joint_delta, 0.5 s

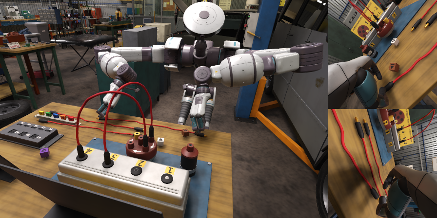R joints 124 73 -91 126 36 -79 31, 712 -418 39, 17 -61 -78, 97 25 1, 14, tips 24 34 133, 26 82 135, 9 54 93. L joints 145 39 -110 125 58 -84 78, 688 102 37, 3 29 -96, -100 10 0, 14, tips 24 -34 134, 26 -82 135, 9 -55 93. Torso joints 280. Base. Camera 1451 140 536, -85 -25 -47, -29 96 2

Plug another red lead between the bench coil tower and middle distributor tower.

R495498497498492497501499t500500501i499500500m500500499 L493499498500493501503501t500500500i500500500m500500499 B500500500
